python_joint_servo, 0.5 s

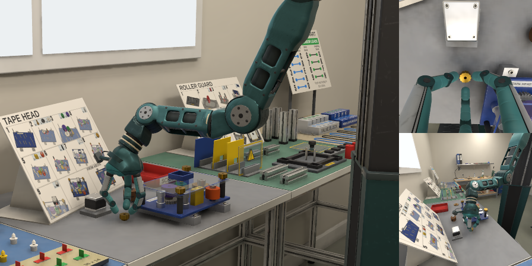R joints 19 16 74 33 -65 123, 509 -89 885, 0 0 -100, -86 -51 0, 31, tips 0 -24 152, 20 12 152, -20 12 152. Torso joints 835. Base. Camera 201 1552 1401, 7 -98 -19, -100 -8 3
arm.servo_j([0.328, 0.281, 1.289, 0.568, -1.141, 2.154])
arm.gripper.move(0.031)
arm.move_thumb(0.000, -0.024, 0.152)
arm.move_index(0.020, 0.012, 0.152)
arm.move_middle(-0.020, 0.012, 0.152)
torso.move(0.835)
base.move(0.000, 0.000, 0.000)

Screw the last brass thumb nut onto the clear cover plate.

arm.servo_j([0.329, 0.296, 1.190, 0.592, -1.070, 2.101])
